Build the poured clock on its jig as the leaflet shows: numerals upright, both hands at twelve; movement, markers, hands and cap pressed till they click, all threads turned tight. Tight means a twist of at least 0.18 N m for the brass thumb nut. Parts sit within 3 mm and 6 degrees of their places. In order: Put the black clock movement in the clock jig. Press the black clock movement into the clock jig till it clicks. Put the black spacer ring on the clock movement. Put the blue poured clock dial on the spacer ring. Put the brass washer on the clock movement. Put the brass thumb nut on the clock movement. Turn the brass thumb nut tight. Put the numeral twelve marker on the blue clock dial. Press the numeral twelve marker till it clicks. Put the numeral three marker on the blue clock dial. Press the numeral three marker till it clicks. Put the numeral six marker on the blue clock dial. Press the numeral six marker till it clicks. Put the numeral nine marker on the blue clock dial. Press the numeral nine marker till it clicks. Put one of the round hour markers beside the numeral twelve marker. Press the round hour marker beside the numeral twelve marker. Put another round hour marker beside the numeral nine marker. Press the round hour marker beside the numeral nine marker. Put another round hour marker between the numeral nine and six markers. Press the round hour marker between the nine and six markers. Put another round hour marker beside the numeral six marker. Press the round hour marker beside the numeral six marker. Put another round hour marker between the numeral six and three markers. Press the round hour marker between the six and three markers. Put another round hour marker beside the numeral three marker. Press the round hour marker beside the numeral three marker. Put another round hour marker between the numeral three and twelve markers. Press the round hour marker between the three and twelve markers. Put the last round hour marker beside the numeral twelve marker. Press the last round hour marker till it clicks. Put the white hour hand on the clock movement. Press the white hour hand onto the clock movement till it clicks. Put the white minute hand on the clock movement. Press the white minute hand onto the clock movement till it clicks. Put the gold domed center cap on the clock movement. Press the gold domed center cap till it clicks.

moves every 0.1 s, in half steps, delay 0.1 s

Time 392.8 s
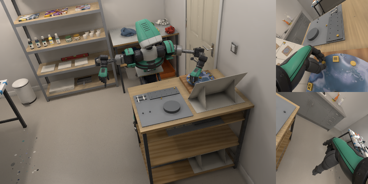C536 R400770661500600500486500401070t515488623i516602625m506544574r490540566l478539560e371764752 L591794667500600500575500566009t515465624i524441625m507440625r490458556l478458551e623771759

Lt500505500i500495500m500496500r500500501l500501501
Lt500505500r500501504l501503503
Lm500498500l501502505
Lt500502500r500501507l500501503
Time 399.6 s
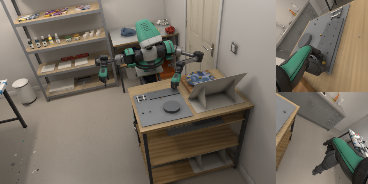C536 R400770661500600500486500401070t515488623i516602625m506544574r490540566l478539560e371764752 L548806670500600500555500583013t515470624i524442625m506441625r490460566l479461560e619777749

Lr500500497
Li500504499m499504499r500500497l501499497
hold
Lr500500497l500500498
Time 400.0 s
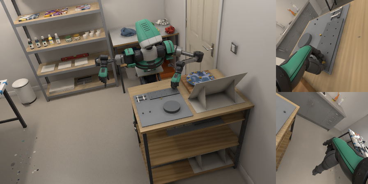C536 R400770661500600500486500401070t515488623i516602625m506544574r490540566l478539560e371764752 L548806670500600500555500583006t516464623i523443625m506443624r490460562l479461556e619777750

Lt500493498m500504498r500499497l500500498
Ll500499498
Lr500499498l500499498
L500498500i499504499r500499498l500499498
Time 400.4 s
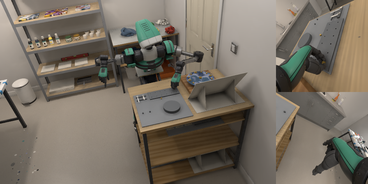C536 R400770661500600500486500401070t515488623i516602625m506544574r490540566l478539560e371764752 L548806670500600500555500583006t516464623i524444625m506443624r490459559l478460553e619777749

L500490500
L500480500
L500464500t500492498m500504499r500499499l500499499
L504450500
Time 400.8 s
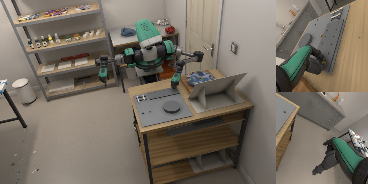C536 R400770661500600500486500401070t515488623i516602625m506544574r490540566l478539560e371764752 L548804670500600500555500583005t515464623i523444625m506443624r490459557l478459551e619776749

L519432498
L541426493
L572448488t500492498i499505498m500506498r500499500
L599476482
